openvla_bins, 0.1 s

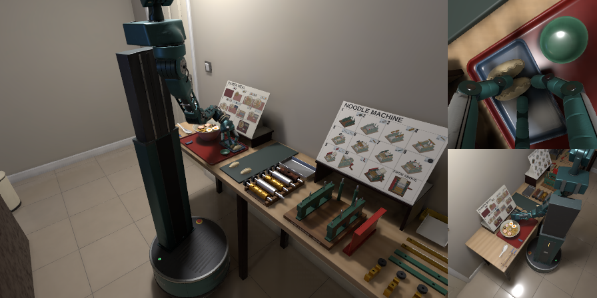R 48 -30 1649, 26 94 23, -87 12 47, 32, tips 0 -25 152, 21 12 152, -21 12 152. Base. Camera 836, -5 -86 -50

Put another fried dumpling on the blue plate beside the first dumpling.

128 128 128 128 128 128 70 128 127 128 129 128 128 127 129 128 128 128 128
